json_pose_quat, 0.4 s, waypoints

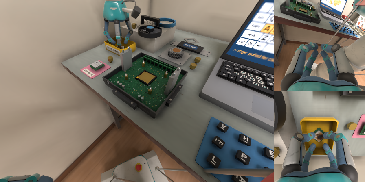R 559 -113 888, 1 1 -100, 27 96 1, 32, tips 0 -23 124, 23 0 123, 0 22 123, -23 0 123. L 170 99 872, 19 -95 -26, -33 -31 89, 13, tips 0 14 123, 13 0 124, 0 -13 124, -13 0 123. Base. Head -21 50. Camera 148 -28 1068, 60 -23 -77, -36 -93 0
{"right": {"position": [0.559, -0.113, 0.888], "rotation": [0.002, 0.134, 0.991, 0.003], "gripper": 0.032, "thumb": [0.000, -0.023, 0.124], "index": [0.023, 0.000, 0.123], "middle": [0.000, 0.022, 0.123], "ring": [-0.023, 0.000, 0.123]}, "left": {"position": [0.170, 0.099, 0.872], "rotation": [0.580, 0.791, -0.079, 0.176], "gripper": 0.013, "thumb": [0.000, 0.014, 0.123], "index": [0.013, 0.000, 0.124], "middle": [0.000, -0.013, 0.124], "ring": [-0.013, 0.000, 0.123]}, "base": [0.000, 0.000, 0.000], "head": [-0.372, 0.873]}

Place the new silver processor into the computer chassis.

{"right": {"position": [0.534, -0.083, 0.927], "rotation": [0.001, -0.008, 1.000, -0.001], "middle": [0.000, 0.023, 0.123]}, "left": {"position": [0.169, 0.099, 0.872], "index": [0.014, 0.000, 0.124]}}
